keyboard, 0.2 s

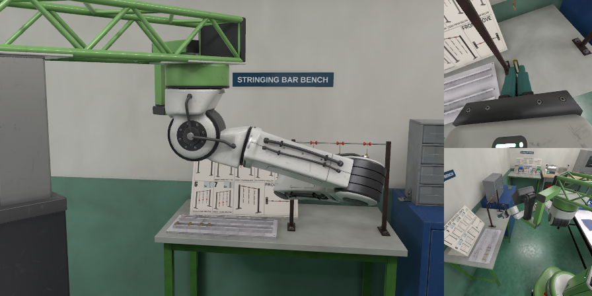R 276 373 1461, 27 58 77, 95 -1 -32, 7. Base. Camera 1337, 0 14 99, 100 0 0

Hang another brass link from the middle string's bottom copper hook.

> d34 r5 w5 i7 q4 l2 x7
